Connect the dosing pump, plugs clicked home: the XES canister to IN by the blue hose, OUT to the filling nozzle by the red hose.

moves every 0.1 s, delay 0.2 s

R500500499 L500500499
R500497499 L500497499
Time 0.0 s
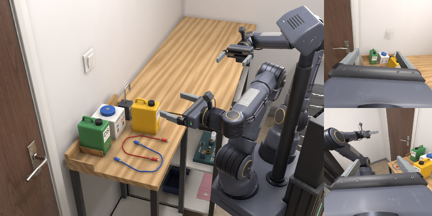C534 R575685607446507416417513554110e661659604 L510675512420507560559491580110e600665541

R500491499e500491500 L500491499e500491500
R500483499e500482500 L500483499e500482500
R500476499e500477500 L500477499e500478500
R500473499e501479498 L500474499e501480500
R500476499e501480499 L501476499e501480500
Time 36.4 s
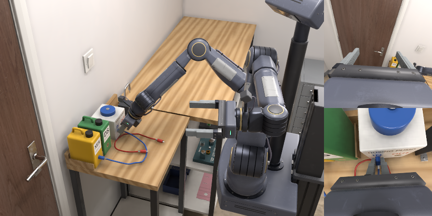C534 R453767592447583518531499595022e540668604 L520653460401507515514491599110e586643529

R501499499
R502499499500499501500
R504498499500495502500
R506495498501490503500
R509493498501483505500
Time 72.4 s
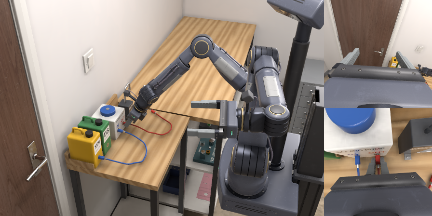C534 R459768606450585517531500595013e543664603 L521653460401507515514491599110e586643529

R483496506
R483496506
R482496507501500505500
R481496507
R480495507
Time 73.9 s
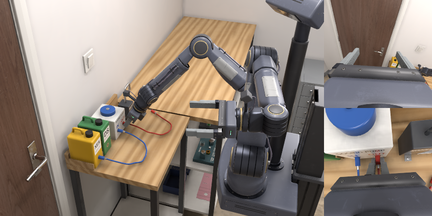C534 R458768606449585517531500595013e543664603 L521653460401507515514491599110e586643529

hold
hold
R501499500500500500500
hold
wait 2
R502499500500500500517
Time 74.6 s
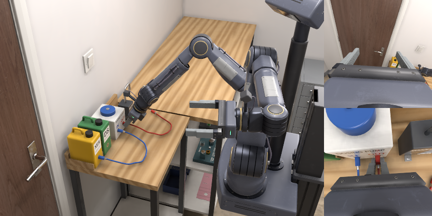C534 R458768606449584517531500595013e543663602 L520653460401507515514491599110e586643529

hold
hold
hold
R500499499
R500499499
R502498499
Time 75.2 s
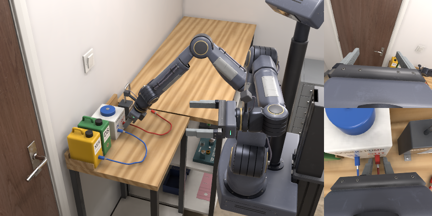C534 R458768606449584517531500595030e543663602 L521653460401507515514491599110e586643529

R505494498
R509487497500501499500
R516477497500504499500
R524472503500507500500
R532476517500510500500
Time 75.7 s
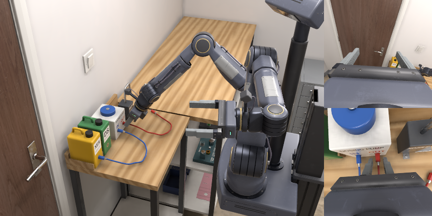C534 R461765605450585518532499595030e545661602 L520653460401507515514491599110e586643529

R535486530500512500500
R534498539500513500500
R532507543500513499500
R529512544500513499500
R527513541500513500500
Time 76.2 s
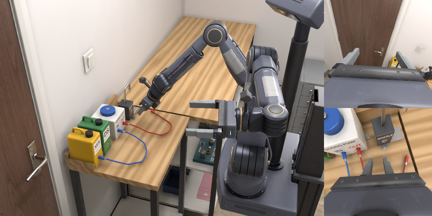C534 R478757619454585527551500586030e556649602 L521653460401507515514491599110e586643529

R526513536500513500500
R522511528500511500500
R516508518500509500500
R509505508500506500500
hold
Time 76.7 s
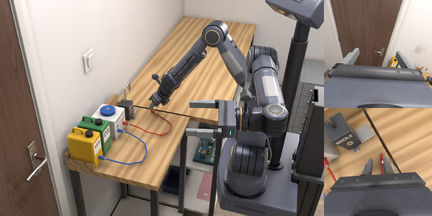C534 R491764638462585536569500572030e556650603 L521653460401507515514491599110e586643529

hold
R501499499
hold
R501502500
R499508503500501500500
R497515505
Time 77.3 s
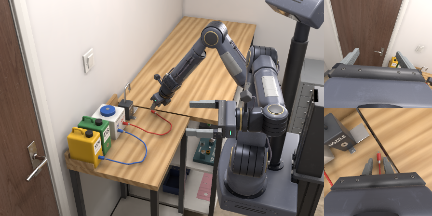C534 R493765639463585538572500570030e555650602 L521653460401507515514491599110e586643529

R496519506
R497517505
R498512503501500500500
R500506501
hold
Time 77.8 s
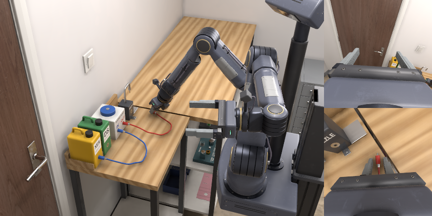C534 R491774642464585538573500569030e548656600 L520653460401507515514491599110e586643529

hold
hold
R500499500500500500470
hold
hold
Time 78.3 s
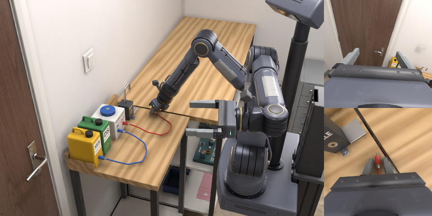C534 R491775642464585539572499569030e546658597 L521653460401507515514491599110e586643529

hold
hold
hold
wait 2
R500494498500497500500
R497487496500493500500
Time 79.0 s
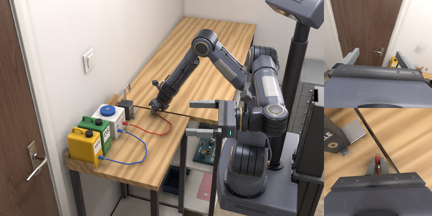C534 R491775643464585539572499569014e546658598 L521653460401507515514491599110e586643529

R490480492500488501500
R482477486499485501500
R474485480499484500500
R470495478500484500500
R472501480500484500500
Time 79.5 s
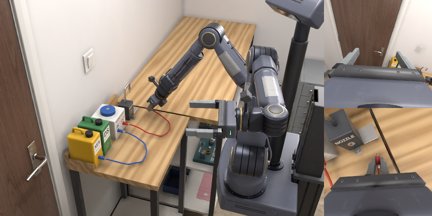C534 R484767638457585531558500581014e554654607 L521653460401507515514491599110e586643529

R476501484499484500500
R483499490499487501500
R490498495500490501500
R496498497
hold
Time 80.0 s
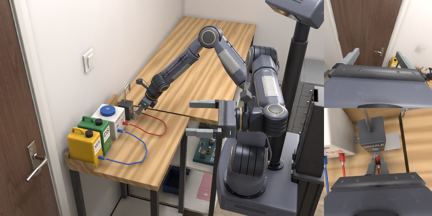C534 R471767630450585518534501594014e555660619 L521653461401507515514491599110e586643529

hold
hold
hold
R499500500500499500500
R496500500500499499500
R495500501
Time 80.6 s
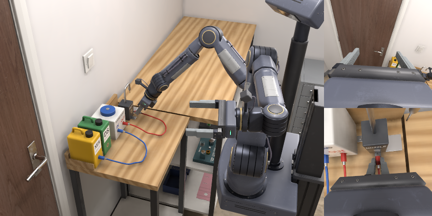C534 R471767630450585516532500595014e555661621 L521653460401507515514491599110e586643529

R496499501
R496499501
R496498501
R495498501
R494498502
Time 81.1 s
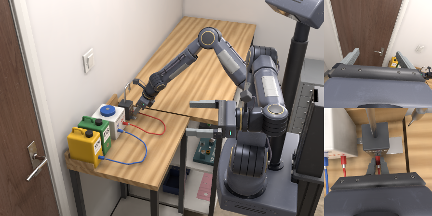C534 R468767630451586516531500595014e554664623 L521653460401507515514491599110e586643529

R492498502
R490497503
R488497503
R487497504
R488498504
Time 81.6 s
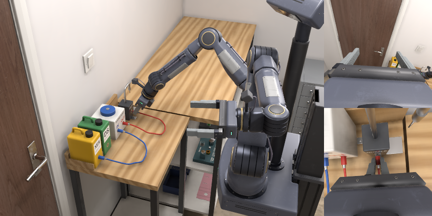C534 R468767630453587516531500595014e554665624 L521653460401507515514491599110e586643529

R486498504
R484497505
R483497505
R481497506
R481496506
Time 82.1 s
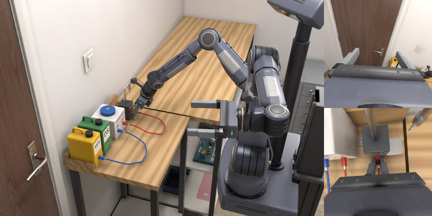C534 R467767631454588515531500595014e554666625 L522653460401507515514491599110e586643529

R481496506
R479495506
R498501500500500500500
hold
hold
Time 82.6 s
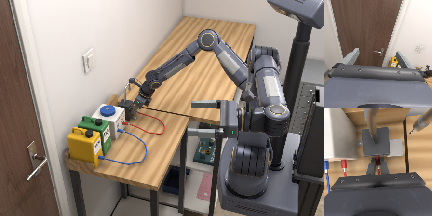C534 R466767631455588515531500595014e553668626 L522653460401507515514491599110e586643529

hold
hold
hold
R501501499
R503501498
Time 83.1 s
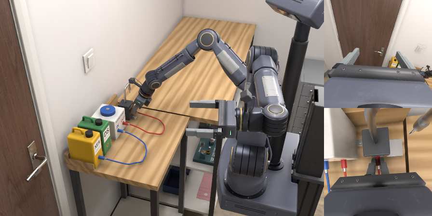C534 R466767631455588515531500595014e553667626 L521653460401507515514491599110e586643529

R504501498
hold
hold
R501499499500500500500
hold
hold
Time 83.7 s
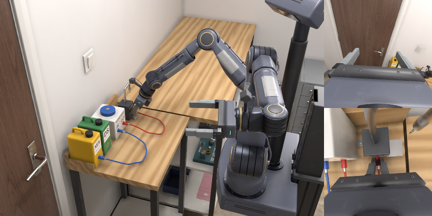C534 R466767631454588515531500595014e554667625 L521653461401507515514491599110e586643529

hold
R501499499
hold
hold
hold
R501499499500500500521
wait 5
R501498500
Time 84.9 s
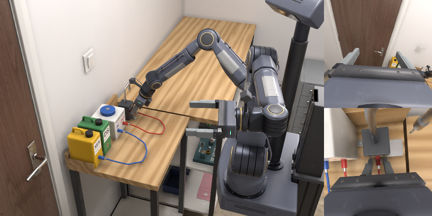C534 R466767631454588515531500595035e554667625 L521653460401507515514491599110e586643529

R504495499
R509491497
R514483495500500501500
R519475494501500502500
R523468494501500502500
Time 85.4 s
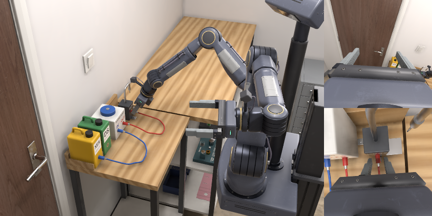C534 R468764630454588515531500595035e555665625 L520653461401507515514491599110e586643529

R524465494500500502500
R524462494500500502500
R523463493501500501540
R520467492501500501540
R517472492500500502540
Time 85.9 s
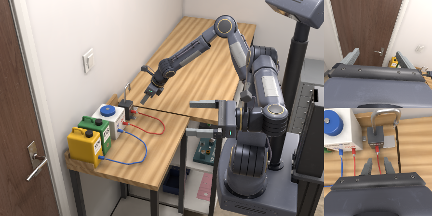C534 R480746627451585516531500595035e570651622 L521653461401507515514491599110e586643529

R512480494500500502540
R507488496500500501533
R503494498
hold
hold
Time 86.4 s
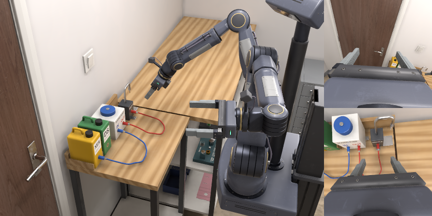C534 R487735624448584517531500595075e582643619 L521653460401507515514491599110e586643529

hold
hold
hold
hold
hold
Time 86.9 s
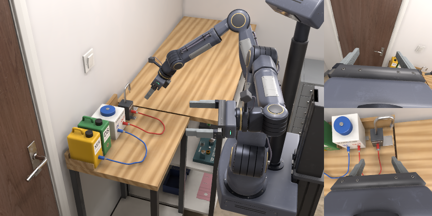C534 R487735624449584516531500595080e582643619 L521653461401507515514491599110e586643529

hold
hold
hold
hold
hold
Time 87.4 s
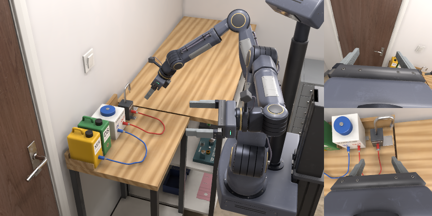C534 R486735624449584516531500595080e582643619 L521653461401507515514491599110e586643529

done
